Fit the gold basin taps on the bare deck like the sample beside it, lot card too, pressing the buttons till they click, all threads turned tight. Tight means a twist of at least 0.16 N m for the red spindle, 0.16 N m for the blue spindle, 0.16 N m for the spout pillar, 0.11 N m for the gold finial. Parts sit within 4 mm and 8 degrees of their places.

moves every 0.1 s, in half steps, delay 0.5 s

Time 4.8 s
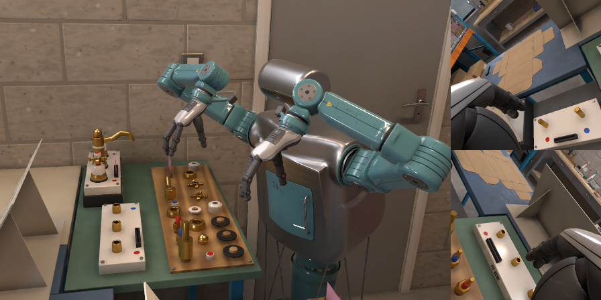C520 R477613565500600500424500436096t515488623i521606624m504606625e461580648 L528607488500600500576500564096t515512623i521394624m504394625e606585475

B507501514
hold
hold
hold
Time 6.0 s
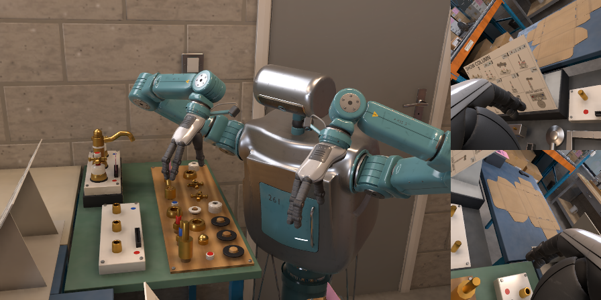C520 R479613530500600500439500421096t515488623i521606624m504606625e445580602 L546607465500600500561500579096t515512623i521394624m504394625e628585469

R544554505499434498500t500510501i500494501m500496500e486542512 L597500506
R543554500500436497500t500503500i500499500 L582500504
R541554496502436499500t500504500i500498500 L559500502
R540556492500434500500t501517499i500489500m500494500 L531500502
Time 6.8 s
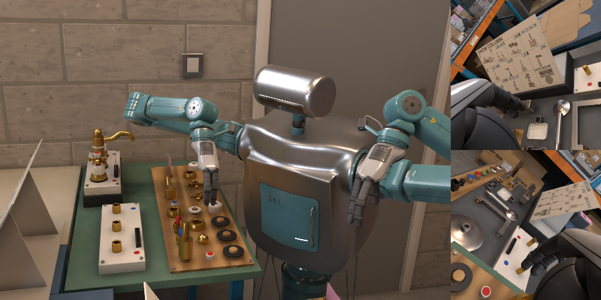C520 R495633533500600500517500401069t515506625i521589626m504591625e438596606 L577607467499600500561501579096t515512623i521394624m504394625e652598476

R537556476499438498500
R527558482500454500500m500501500
R515556490500472500500
R507534496498488501500
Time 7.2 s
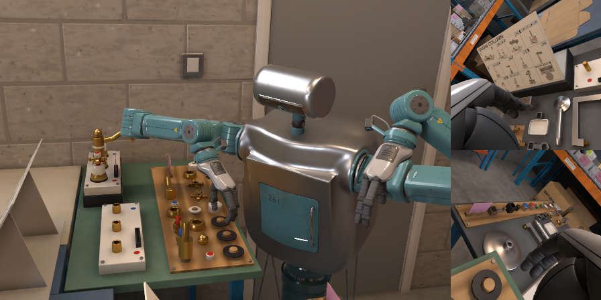C520 R504645530500600500561500421059t515512624i521585625m504587625e436605599 L580607468500600500561500579096t515512623i521394624m504394625e654600477

R502512499 L500500500
R500500500500500500500
hold
R500500500
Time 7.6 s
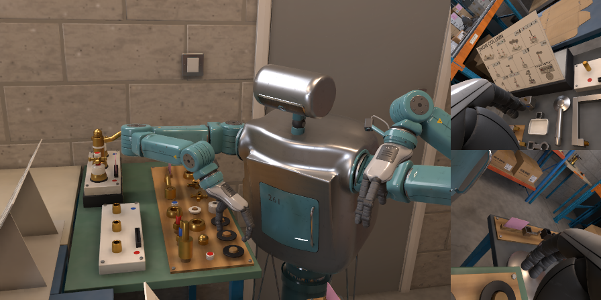C520 R511657526500600501587500450066t515507624i521587625m504587625e438614587 L580607467500600500561500579096t515512623i521394624m504394625e654600477

R500504500
R501520502
R501536502
R500542500e500514500
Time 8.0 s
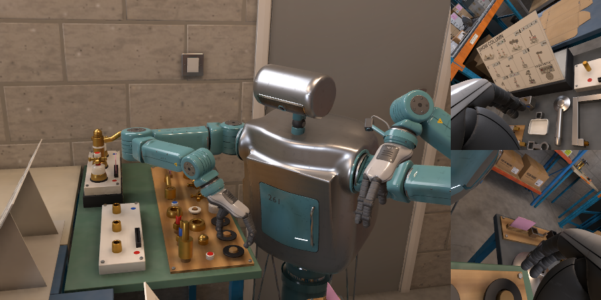C520 R512660526500600500588500453066t515507624i521587625m504588625e438617585 L580607467500600500561500579096t515512623i521394624m504394625e654600477

R500534500
R500520500
hold
hold
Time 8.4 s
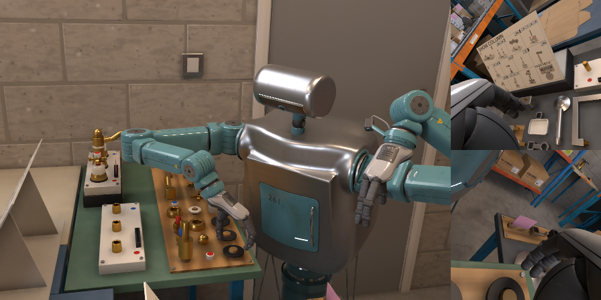C520 R512663526500600500588500453066t515507624i521587625m504588625e438618585 L580607467500600500561500579096t515512623i521394624m504394625e654600477

hold
Rt500505500i500495500m500495500
hold
Ri500495500m500495500
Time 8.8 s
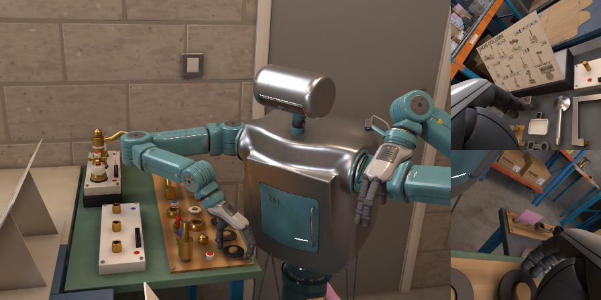C520 R512669526500600500588500453066t515507624i521587625m504588625e438620585 L580607467500600500561500579096t515512623i521394624m504394625e654600477

Rt500504500i500495500m500495500
Rt500504500i500495500m500495500
Rt500504500i500495500m500495500
Rt500501500i500499500m500499500
Rt501507499i500497499m500499499
Rt501513499i500493499m500497499
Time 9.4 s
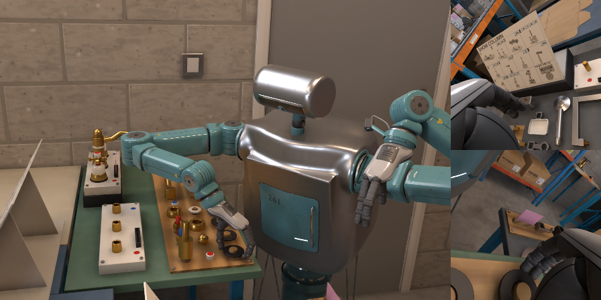C520 R512669526500600500588500453057t515511624i521583625m504583625e438620585 L580607467500600500561500579096t515512623i521394624m504394625e654600477

Rt501517498i500490499m500495499
Rt501515498
Rt500516498i499489499m500493499
hold
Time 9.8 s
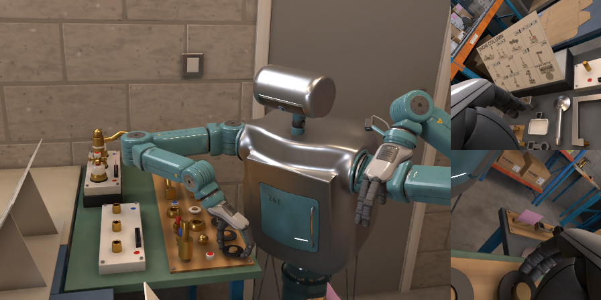C520 R512669526500600500588500453053t515511625i521579625m504580626e438620585 L580607467500600500561500579096t515512623i521394624m504394625e654600477

hold
R500474500
R500444500
R500422500
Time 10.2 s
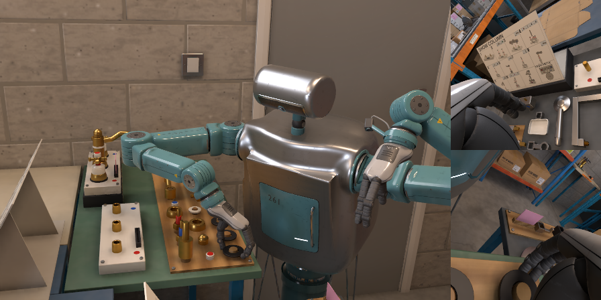C520 R512669526500600500588500453050t515514624i522579625m504580625e438620585 L580607467500600500561500579096t515512623i521394624m504394625e654600477

R499412498
R487408498
R471412496500502500500e500458513
R435436495500504500500e493474535
R403462491500506500500e489492549
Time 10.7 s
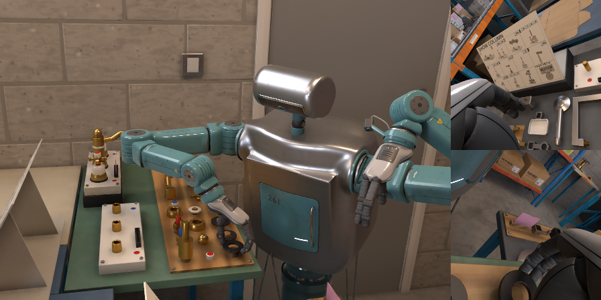C520 R512663526500600500588500453050t515514624i521578625m504579625e438618585 L580607467500600500561500579096t515512623i521394624m504394625e654600477

R385480488500510500500
R382488488501512502500
R382494488501512502500
R383498487500514500500
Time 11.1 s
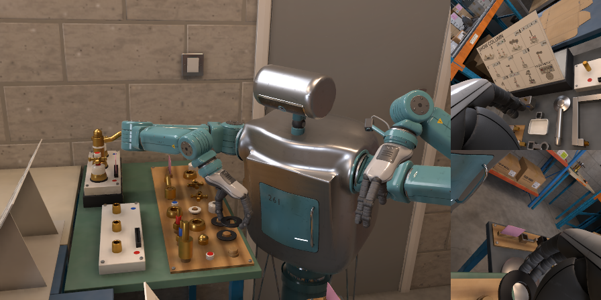C520 R509644525500600500588500453050t515514624i521578625m504579625e438609586 L580607467500600500561500579096t515512623i521394624m504394625e654600477

R382502488500516500500
R382506488500518503500
R383510487500520503500e499500508
R385518488501520502500e500500500
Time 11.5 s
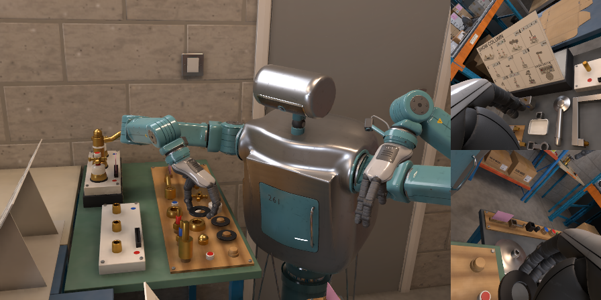C520 R486638523500600500585500447050t515514624i521578625m504579625e436609596 L580607467500600500561500579096t515512623i521394624m504394625e654600477

R394536490501520502500e500510500
R413556490500518503500e499520498
R447562493500512503500e499522498
R478556495e500520503
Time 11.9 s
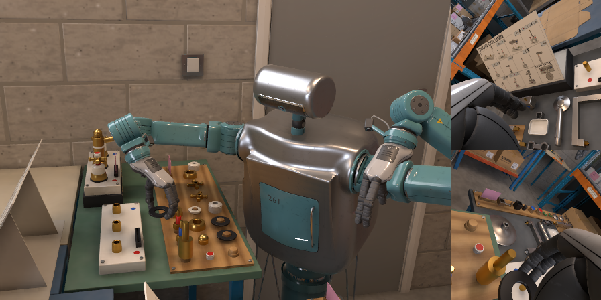C520 R461638521501600500578499438050t515514624i521578625m504579625e435612601 L580607467500600500561500579096t515512623i521394624m504394625e654600477

R494532500
hold
hold
hold
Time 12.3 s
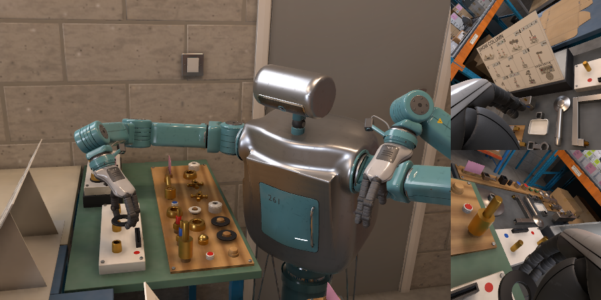C520 R438645519501600500569500427050t515514624i521578625m504579625e435614601 L580607467500600500561500579096t515512623i521394624m504394625e654600477

hold
R502512499
R503524500
R501526502
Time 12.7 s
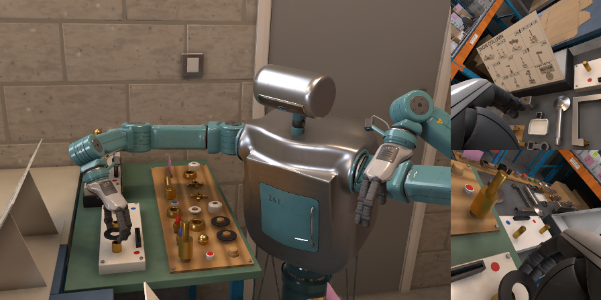C520 R435653518500600500567500426050t515514624i521578625m504579625e435616601 L580607467500600500561500579096t515512623i521394624m504394625e654600477

R500520500
R500520500
R500526500
R500528500
R500526500
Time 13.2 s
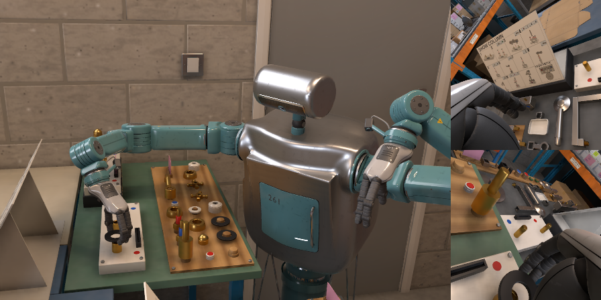C520 R436655518500600500567500426050t515514624i521578625m504579625e435617601 L580607467500600500561500579096t515512623i521394624m504394625e654600477

R500514500
hold
hold
R500502500500502500500t500508499i500495499m500497499
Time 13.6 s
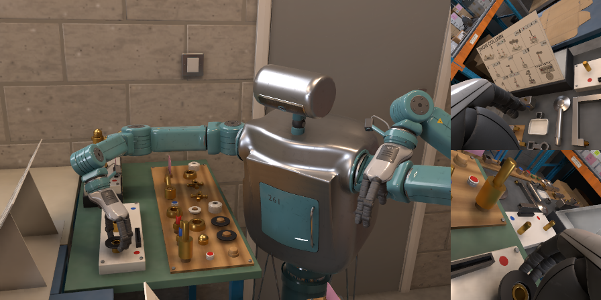C520 R436660518500600500567500426050t515514624i521578625m504579625e435619602 L580607467500600500561500579096t515512623i521394624m504394625e654600477

Rt500501500i500500501m500499500
R500500500500504500500t500499500i500501500m500501500
R500496500t500499500i500502500m500502500
R500476500500500500500t500499500i500502500m500503500
R504452502500496500500t500498500i500503500m500503500
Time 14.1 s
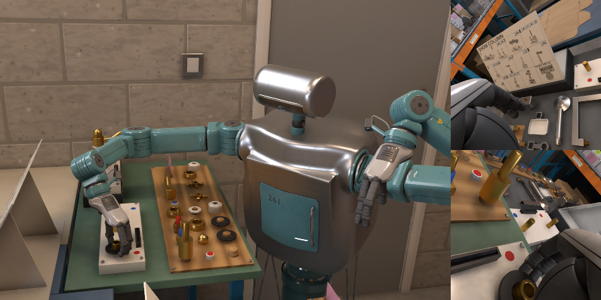C520 R436664518500600500567500426050t515514624i521578625m504579625e435621602 L580607467500600500561500579096t515512623i521394624m504394625e654600477

R522440507500502500500t500494500i500507500m500506500
R546444516500510500500e499472533
R572456528500516500500t500496500
R588470535500520500500
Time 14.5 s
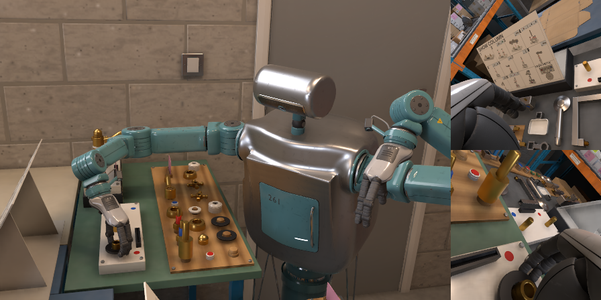C520 R436663518500600500566500424054t515512624i521580626m504581625e435621603 L580607467500600500561500579096t515512623i521394624m504394625e654600477

R577480532499518498500
R555486521500514497500
R528494511
hold
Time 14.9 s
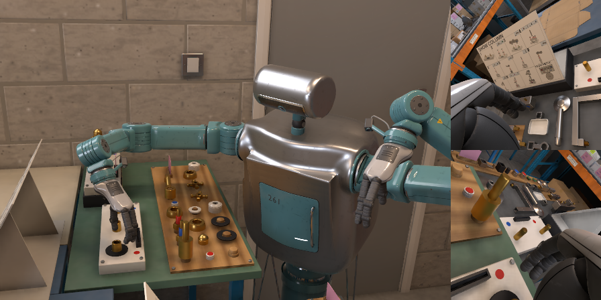C520 R440652520500600500564500423064t515507624i521586626m504586625e435616605 L580607467500600500561500579096t515512623i521394624m504394625e654600477

R501500502
R500500500500500500500
hold
hold
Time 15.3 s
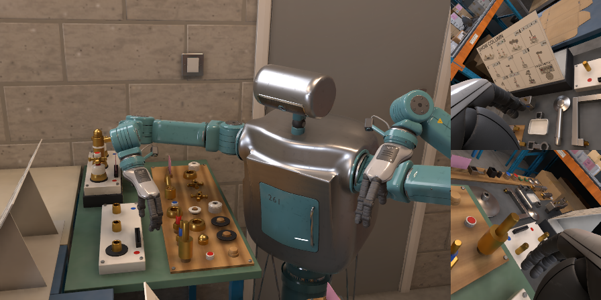C520 R456647526500600500553500415067t515506624i521587626m504587625e435614615 L580607467500600500561500579096t515512623i521394624m504394625e654600477

L500498500
R500502500 L500494500
Re503490503 L500490500e499492498
L501488502e500490500
Re505484503 L501484502e500486500
L500482500e501484502
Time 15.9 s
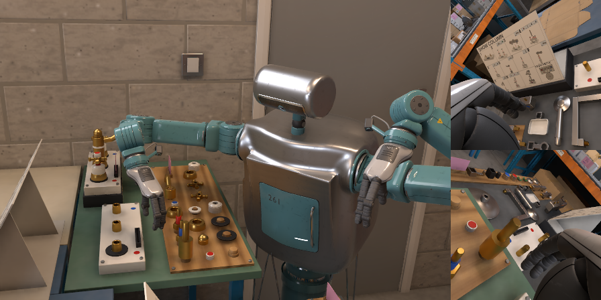C520 R457647527500600500553500415067t515506624i521587626m504587625e435614615 L580607467500600500561500579096t515512623i521394624m504394625e654600477

Re505484503 L500478500e498480501
Re505482503 L501476502e498480501
Re505478503 L500472500e500474503
R500502500e507478502 L500470500e500472503
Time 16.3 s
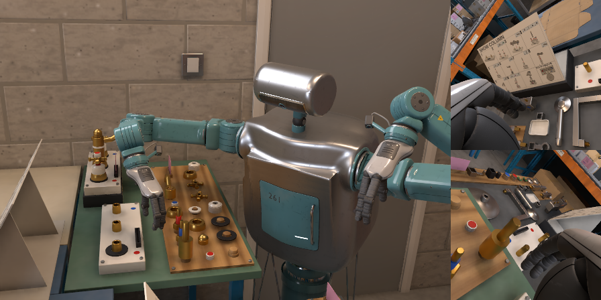C520 R457647527500600500553500415067t515506624i521587626m504587625e436612615 L580605468500600500561500579096t515512623i521394624m504394625e654599477

Re508476503 L500466500e500470503
R500502500e508474503 L501464502e501466504
Re508474503 L500462500e501464504
Re510474502 L499460498498500501500e501464504
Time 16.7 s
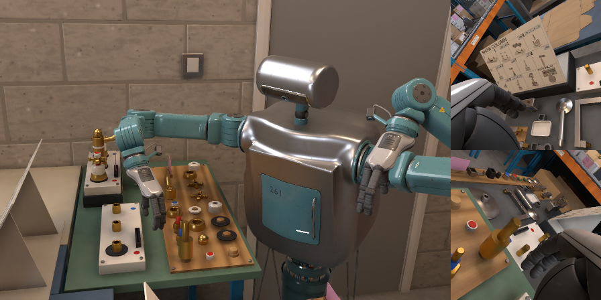C520 R457647527500600500553500415067t515506624i521587626m504587625e437609616 L580601468500600500561500579096t515512623i521394624m504394625e654595478

Re510470502 L500460500e501460504
Re510468499 L501458502e500458506
Re510470499 L500456500e498458504
Re510472499 L499456498e498456504
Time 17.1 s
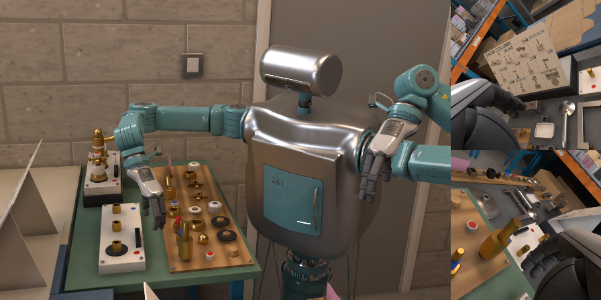C520 R457648527500600500553500415067t515506624i521587626m504587625e439604617 L580593468500600500561500579096t515512623i521394624m504394625e653588478

Re510470499 L500454500e498456504
Re510472499 L500454500e498456504
Re510472497 L500454500e495458504
Re510474497 L500454500e494458502
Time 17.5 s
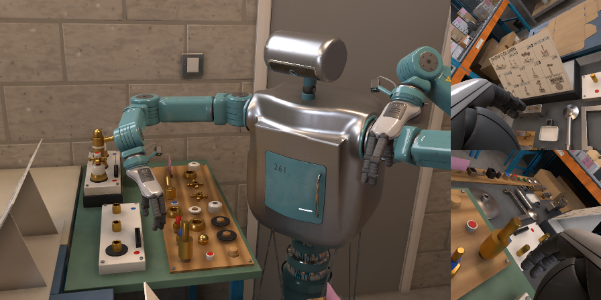C520 R457648527500600500553500415067t515506624i521587626m504587625e441598617 L580584468499600500561501579096t515512623i521394624m504394625e653579479

Re510474497 L500454500e494458502
Re510474497 L500454500e494458502
Re510474497 L499456498e494458502
Re512476495 L499460498e497460503
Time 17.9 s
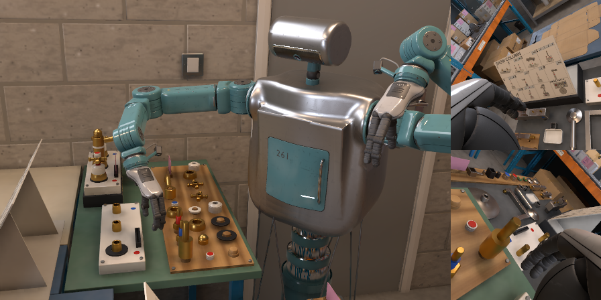C520 R457648527500600500553500415067t515506624i521587626m504587625e443591616 L580574468499600500561501579096t515512623i521394624m504394625e653570480

Re512476495 L500460500e498460504
Re512476495 L500460500500500500500e498460504
Re510476494 L500460500e497462503
R500498500e510478494 L499464498e496466501
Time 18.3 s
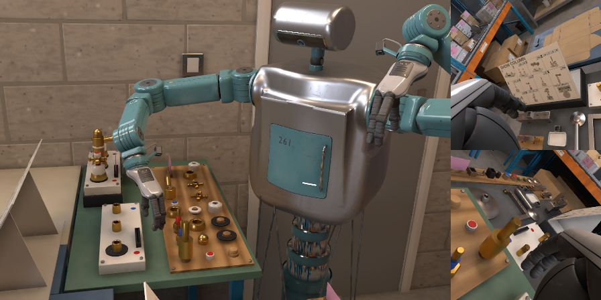C520 R457648527500600500553500415067t515506624i521587626m504587625e445586615 L580564468500600500561501579096t515512623i521394624m504394625e652561481

Re512480495 L500466500e497468503
Re512480492 L500468500e500466503
Re512480492 L500470500e501468504
Re510484494 L500472500e498474501
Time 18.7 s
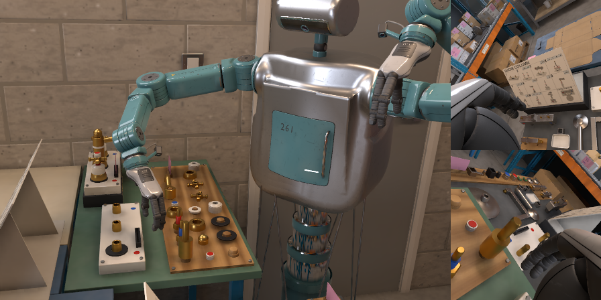C520 R457648527500600500553500415067t515506624i521587626m504587625e447581614 L580555468500600500561501579096t515512623i521394624m504394625e652553481

Re509486495 L500476500e497478500
R500498500e507488496 L499480498e494482500
Re506490498 L499482498e494486500
L500486500e493490498
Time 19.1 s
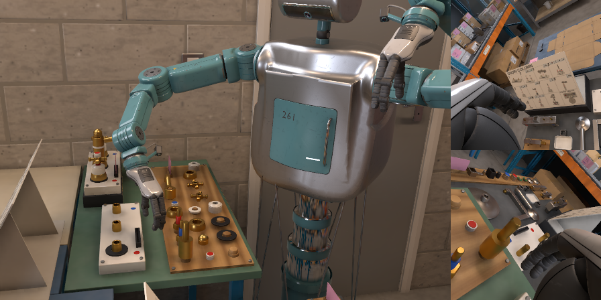C520 R457647527500600500553500415067t515506624i521587626m504587625e450576612 L580548468500600500561500579096t515512623i521394624m504394625e651546482

L500490500e496494498
L500492500
hold
L500498500502500499500
